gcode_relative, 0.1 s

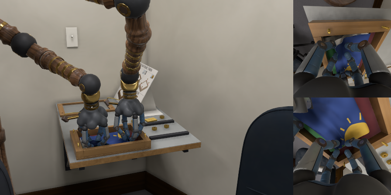R 268 -574 43, 0 0 -100, 68 -74 0, 30, tips 0 -25 179, 25 0 179, 0 25 179, -25 0 179. L 169 -447 39, 23 9 -97, 13 98 12, 30, tips 0 25 179, 25 0 179, 0 -25 179, -25 0 179. Base. Camera -886 -980 587, 92 26 -29, 28 -96 1

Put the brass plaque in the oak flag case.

T1 G91 G1 X-0.5 Y0.1 Z1.7 A0.0 B0.0 C0.0 S30.5
T1 M100 (middle) 0.0 -1.3 -0.4
T2 G91 G1 X-1.0 Y-0.7 Z2.0 A0.0 B0.0 C0.0 S30.1
